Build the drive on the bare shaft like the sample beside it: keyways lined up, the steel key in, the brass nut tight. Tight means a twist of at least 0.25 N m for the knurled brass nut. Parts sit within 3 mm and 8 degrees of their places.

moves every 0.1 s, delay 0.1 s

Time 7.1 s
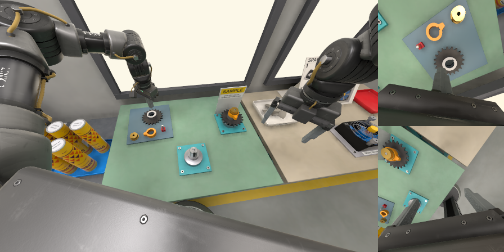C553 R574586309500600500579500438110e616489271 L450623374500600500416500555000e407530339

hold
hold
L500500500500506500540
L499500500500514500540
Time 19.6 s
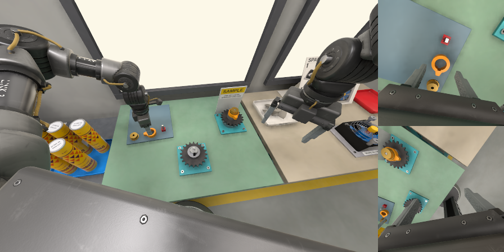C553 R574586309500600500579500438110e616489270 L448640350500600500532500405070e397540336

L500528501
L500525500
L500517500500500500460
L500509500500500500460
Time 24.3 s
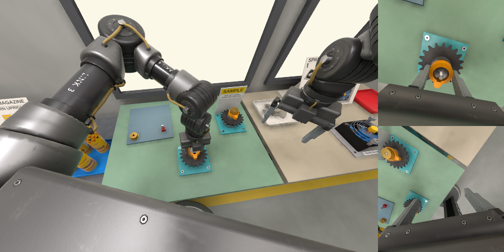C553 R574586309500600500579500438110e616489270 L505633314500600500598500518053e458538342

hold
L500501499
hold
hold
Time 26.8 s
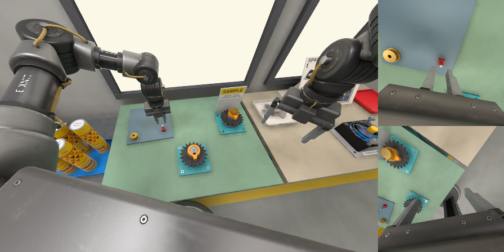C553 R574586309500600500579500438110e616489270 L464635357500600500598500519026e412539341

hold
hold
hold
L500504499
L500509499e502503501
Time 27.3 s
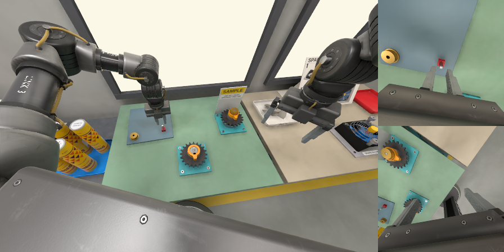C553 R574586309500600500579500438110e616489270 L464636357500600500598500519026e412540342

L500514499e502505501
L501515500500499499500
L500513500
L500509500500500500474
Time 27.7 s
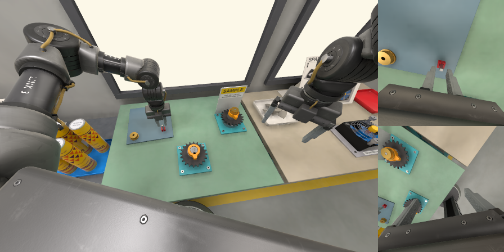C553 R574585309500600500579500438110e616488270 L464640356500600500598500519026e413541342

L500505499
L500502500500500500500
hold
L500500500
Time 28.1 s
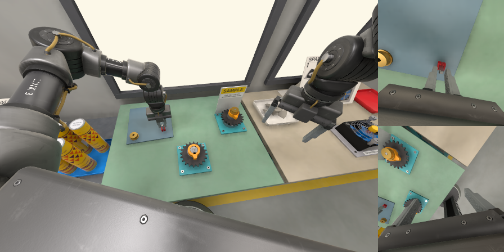C553 R574585309500600500579500438110e616488270 L464643356500600500598500519019e413543342

hold
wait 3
L500493500
L500484500
L500469500
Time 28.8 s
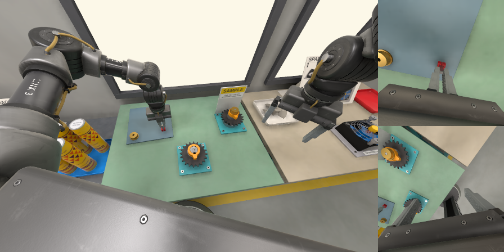C553 R574585309500600500579500438110e616488270 L464642356500600500598500519009e413543342

L501457498
L506449493
L513449486
L522457476e515465496
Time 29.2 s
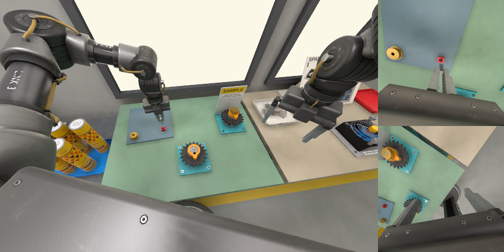C553 R574585309500600500579500438110e616488270 L465626355501600500598499520009e411533340

L530467467499502501500e526463497
L536478461e533470499
L539486457499502500500e537481500
L539493457
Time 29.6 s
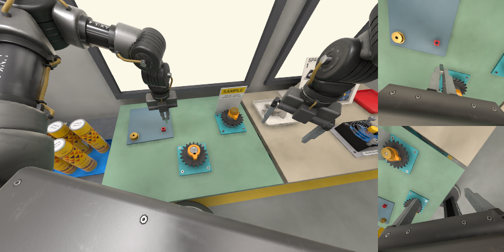C553 R574586309500600500579500438110e616489270 L476613344500600500598500518009e420520339

L539497457500502500500
L540499456
L539500457500502499500
L536504460
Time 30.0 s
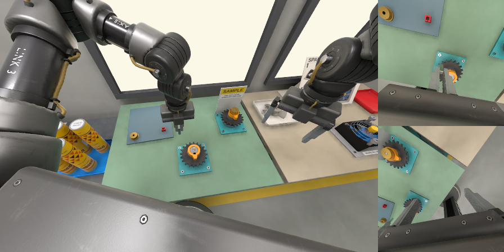C553 R574586309500600500579500438110e616489270 L492611326499600501599500516009e438517339

L531509465499501500500e545504496
L522515475499501500500e536508497
L513518486
L506517493
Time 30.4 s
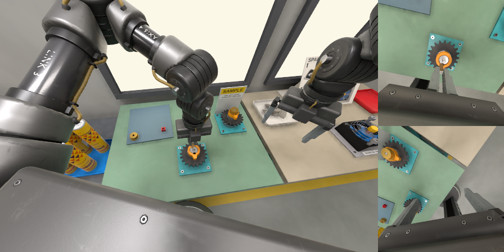C553 R574586309500600500579500438110e616489270 L504614312500600500599500514009e455518338

L501512498
L500507500
L500503500
hold
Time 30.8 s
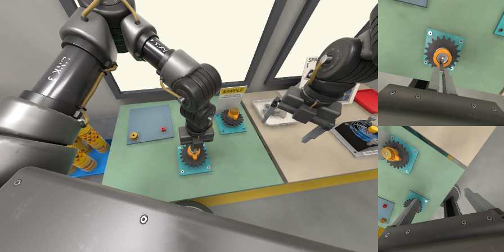C553 R574586309500600500579500438110e616489270 L506620310500600500599500514009e459523338

hold
hold
L499502500
L499504500
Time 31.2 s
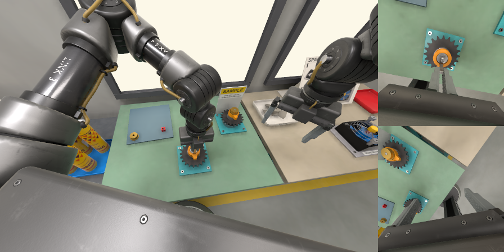C553 R574586309500600500579500438110e616489270 L506620310500600500599500514009e459523339

L499506499
L500506500
L500505500
L500503500
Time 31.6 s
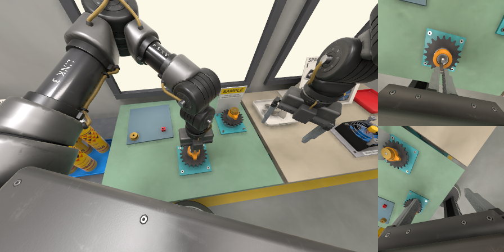C553 R574586309500600500579500438110e616489270 L506622310500600500599500514009e459525339

hold
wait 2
L500504500
L500508500
L500512500
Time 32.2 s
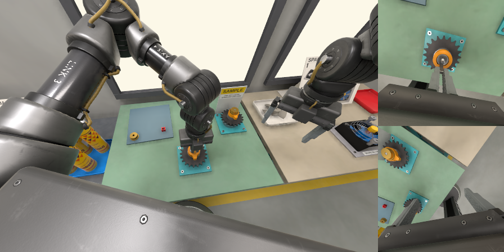C553 R574586309500600500579500438110e616489270 L506623310500600500599500514009e460526339

L500513500
L500512500
L500510499500501500500
L500507499
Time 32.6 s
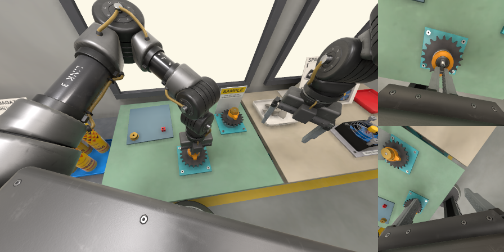C553 R574586309500600500579500438110e616489270 L506628310500600500599500514009e461530340

L500503499500500500515
hold
hold
L500500500
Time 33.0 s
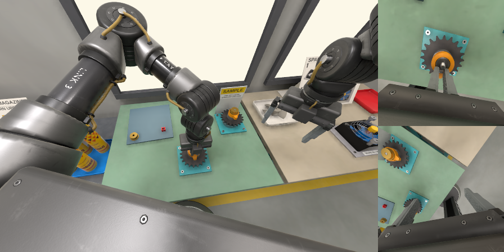C553 R574586309500600500579500438110e616489270 L506630310500600500599500514019e461532340

hold
hold
hold
L500493500
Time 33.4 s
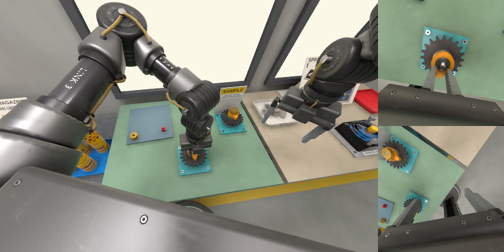C553 R574586309500600500579500438110e616489270 L506630310500600500599500514024e461532340

L498486500
L492480503
L483479507
L469483514e463482502
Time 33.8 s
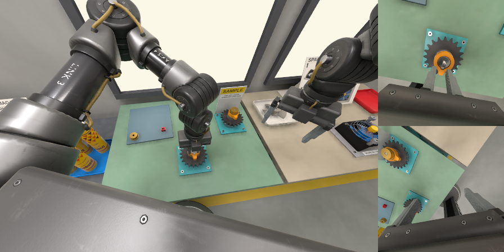C553 R574586309500600500579500438110e616489270 L503624311500600500599500514024e459528340

L455490519
L447496522500499500500
L445500523500499500530
L445502524500499500500
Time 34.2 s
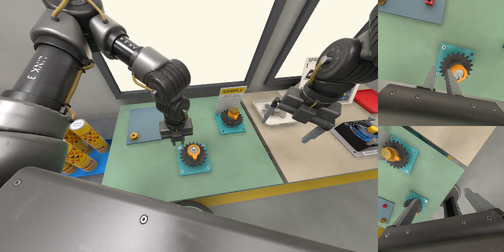C553 R574586309500600500579500438110e616489270 L486621319500600500599500514024e440523341

L446503524
L447504523500499501500e438505489
L446505523e440506485
L446506523500499500500e442506480
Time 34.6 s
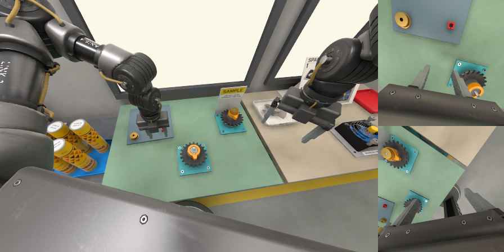C553 R574586309500600500579500438110e616489270 L464622328500600500599500515054e413526339

L446508523500499500500e444510478
L447511523
L448514522500499501500
L452518520
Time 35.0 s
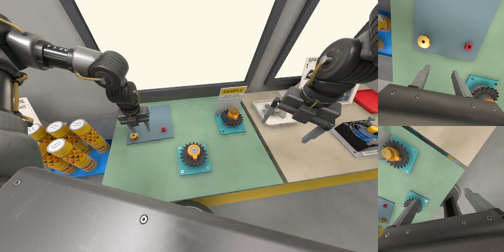C553 R574586309500600500579500438110e616489270 L443626338501600499599499516054e391530331

L460520518501499500500
L471521513501499500500
L481520508
L490516504
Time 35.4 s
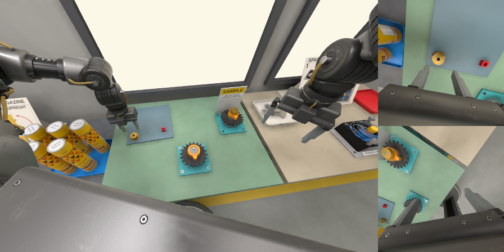C553 R574586309500600500579500438110e616489270 L428634344501600499598500518054e378537324

L496511502e501503501
L499506501
L501503501
hold
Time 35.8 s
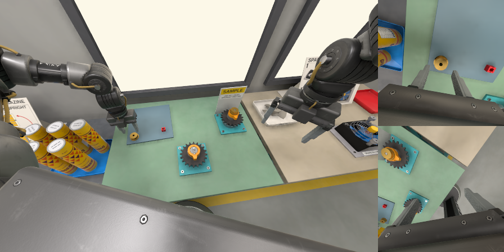C553 R574586309500600500579500438110e616489270 L426638345500600500598500518054e377540324

hold
hold
L500507499e498508500
L499515499e497516500
L499523499e500520502
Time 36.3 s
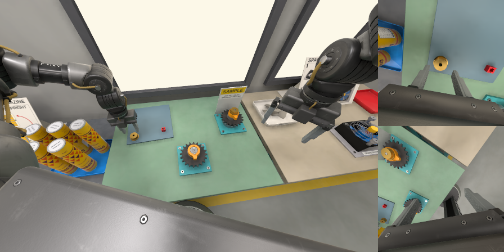C553 R574586309500600500579500438110e616489270 L426639345500600500598500518054e377541324

L500526499
L500522500
L500515499500500500460
L500508500500500500460
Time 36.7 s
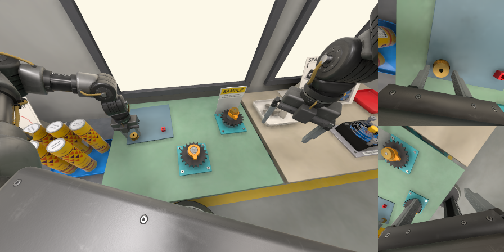C553 R574586309500600500579500438110e616489270 L426648345500600500598500518054e378548325

L501504500500500500460
hold
L500501499500500500461
hold
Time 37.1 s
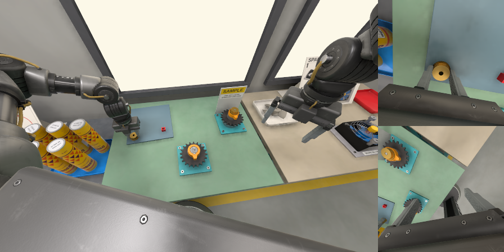C553 R574586309500600500579500438110e616489270 L426651345500600499598500518039e379549326

hold
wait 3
L500494500
L500485500
L501469500
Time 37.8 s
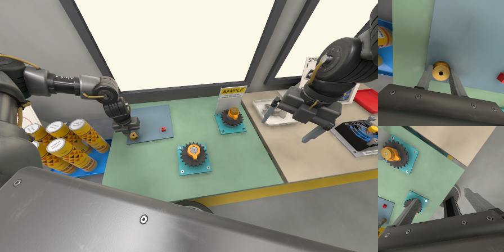C553 R574586309500600500579500438110e616489270 L426650345500600499598500518039e378549325

L502456499501499500500
L508448496500494500500
L516448493500488500500e504470499
L529455489500480500500e518470508
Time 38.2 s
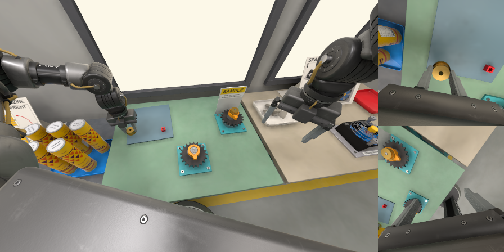C553 R574586309500600500579500438110e616489270 L427635345501600500598499521039e376541323

L540463486499473500500e530468515
L547474482499467501500e539468520
L552481480499463500500e547473522
L553488479500462500500
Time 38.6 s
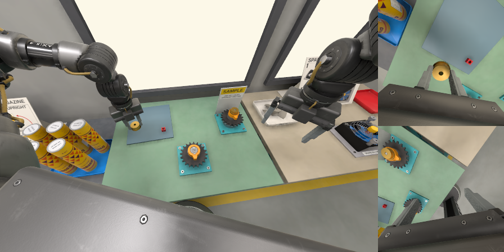C553 R574586309500600500579500438110e616489270 L441620339500600500585500553039e386528328

L554491479500462500500
L555495479500462500500
L556497479499461499500e560490516
L556498478500461499500e561493513
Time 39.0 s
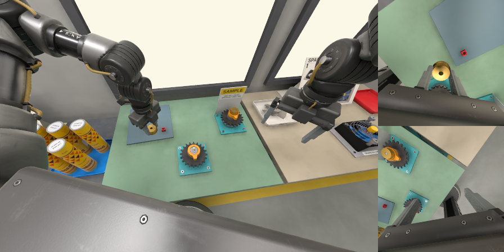C553 R574586309500600500579500438110e616489270 L463616331499600501546500589039e408523336

L555498478500460500500e561495510
L555499479500461500500e563498506
L553499480500461499500e560498501
L548502481500465499500e554501498
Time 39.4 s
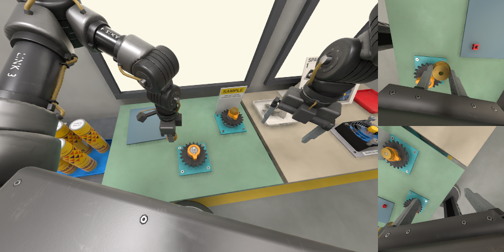C553 R574586309500600500579500438110e616489270 L485616322499600500494500600039e434520340

L543505483500469499500e548505497
L532510487500477500500e537511499
L521513492500485500500e525512500
L510513496500492499500e512510501
